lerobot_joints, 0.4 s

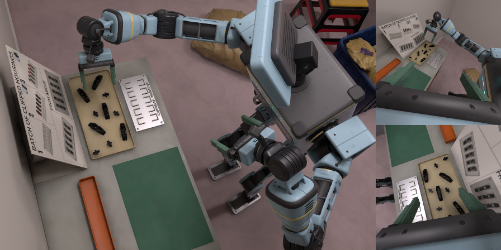R joints 95 45 -36 62 -93 102 -63, 616 -384 172, 14 52 -85, 97 -25 0, 93. L joints 115 35 -33 110 -71 85 6, 414 79 458, 15 -83 -54, -98 -19 2, 110. Torso joints 411. Base. Camera 891 389 1515, -32 -32 -89, -86 49 13
{"right_j1.pos": 94.7, "right_j2.pos": 45.2, "right_j3.pos": -35.7, "right_j4.pos": 61.9, "right_j5.pos": -92.6, "right_j6.pos": 102.2, "right_j7.pos": -63.3, "right_grip.pos": 85, "left_j1.pos": 114.7, "left_j2.pos": 34.7, "left_j3.pos": -33.1, "left_j4.pos": 109.7, "left_j5.pos": -70.8, "left_j6.pos": 85.1, "left_j7.pos": 5.8, "left_grip.pos": 100, "t1.pos": 411.5, "forward.pos": 0.0, "left.pos": 0.0, "turn_left.pos": 0.0}

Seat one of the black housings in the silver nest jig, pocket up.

{"right_j1.pos": 86.8, "right_j2.pos": 44.8, "right_j3.pos": -36.4, "right_j4.pos": 64.4, "right_j5.pos": -92.9, "right_j6.pos": 95.5, "right_j7.pos": -65.9, "right_grip.pos": 31, "left_j1.pos": 114.7, "left_j2.pos": 34.7, "left_j3.pos": -33.1, "left_j4.pos": 109.7, "left_j5.pos": -70.8, "left_j6.pos": 85.1, "left_j7.pos": 5.8, "left_grip.pos": 100, "t1.pos": 411.4, "forward.pos": -0.1, "left.pos": 0.0, "turn_left.pos": 0.0}
